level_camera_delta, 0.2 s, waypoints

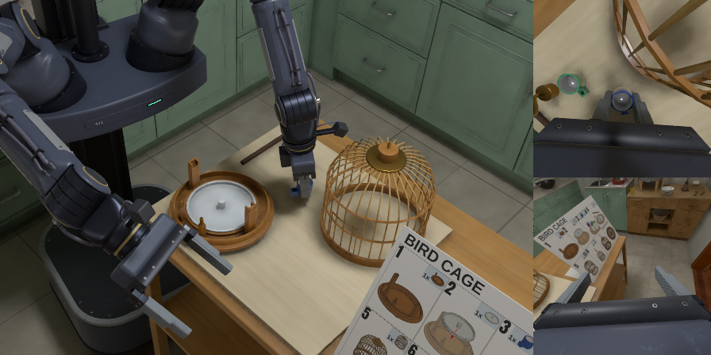R -65 802 562, 78 50 -38, -43 0 -90, 110. L 116 1061 1043, 14 99 1, 8 0 -100, 33. Base. Camera 1115, 2 71 71, 100 -3 0

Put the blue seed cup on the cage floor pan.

R499500500500500501500 L428460480500485500467 B501499500
